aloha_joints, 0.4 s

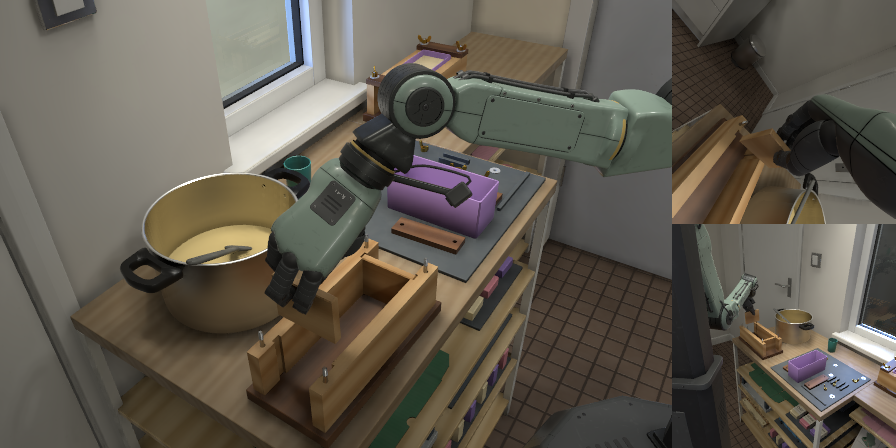R joints 9 13 92 15 -65 -58, 686 -49 194, 26 -31 -92, 77 64 0, 6, tips 19 43 148, 32 68 150, 8 69 149, -14 51 68. Torso joints 802. Base. Camera 757 498 703, -17 -78 -60, -97 24 -4
[0.152, 0.232, 1.606, 0.266, -1.134, -1.010, 0.05, 0.019, 0.043, 0.148, 0.032, 0.068, 0.150, 0.008, 0.069, 0.149, -0.014, 0.051, 0.068, 0.802, 0.000, 0.000, 0.000]

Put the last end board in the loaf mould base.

[0.123, 0.247, 1.522, 0.260, -1.055, -1.003, 0.00, 0.022, 0.071, 0.137, 0.028, 0.052, 0.143, 0.007, 0.055, 0.143, -0.014, 0.051, 0.068, 0.802, 0.000, 0.000, 0.000]
